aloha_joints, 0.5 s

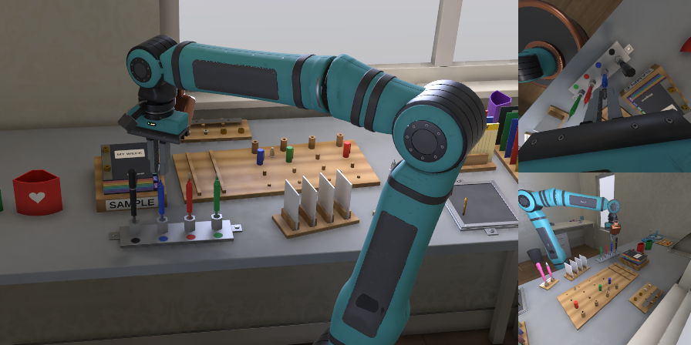R joints -68 -16 115 1 82 80, 214 394 162, -1 -1 -100, 20 98 -1, 10. Camera -1189 -23 1047, 84 13 -52, 17 -98 3
[-1.195, -0.286, 2.007, 0.009, 1.434, 1.392, 0.09]

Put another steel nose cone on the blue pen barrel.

[-1.197, -0.283, 2.054, 0.008, 1.383, 1.394, 0.00]
